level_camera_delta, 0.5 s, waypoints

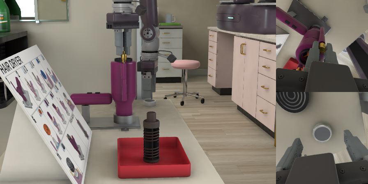R 43 308 1525, 0 100 1, 19 0 98, 94. L -49 133 1318, 0 100 0, 86 0 52, 16. Base. Camera 361, 0 20 98, 100 0 0

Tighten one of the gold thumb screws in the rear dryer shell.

R500500500 L499499501500626501484 B500500500
